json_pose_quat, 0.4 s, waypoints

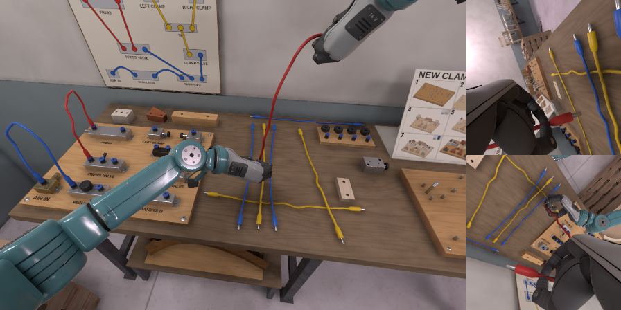R 543 -288 438, 94 -12 -30, -18 59 -79, 0, tips 17 40 106, 19 56 106, 6 45 63. L 512 -180 133, 62 -62 -48, 72 70 3, 0, tips 18 -37 107, 19 -53 108, 6 -43 73. Base. Head -13 46. Camera 134 -18 584, 68 -15 -72, -22 -98 0
{"right": {"position": [0.543, -0.288, 0.438], "rotation": [0.502, -0.331, 0.737, -0.310], "gripper": 0.000, "thumb": [0.017, 0.040, 0.106], "index": [0.019, 0.056, 0.106], "middle": [0.006, 0.045, 0.063]}, "left": {"position": [0.512, -0.180, 0.133], "rotation": [0.474, 0.341, 0.790, -0.187], "gripper": 0.000, "thumb": [0.018, -0.037, 0.107], "index": [0.019, -0.053, 0.108], "middle": [0.006, -0.043, 0.073]}, "base": [0.000, 0.000, 0.000], "head": [-0.219, 0.800]}

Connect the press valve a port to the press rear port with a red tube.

{"right": {"thumb": [0.022, 0.063, 0.089], "index": [0.023, 0.037, 0.093]}, "left": {"position": [0.513, -0.179, 0.141], "rotation": [0.475, 0.333, 0.792, -0.188], "thumb": [0.021, -0.058, 0.093], "index": [0.024, -0.033, 0.093], "middle": [0.006, -0.043, 0.069]}}
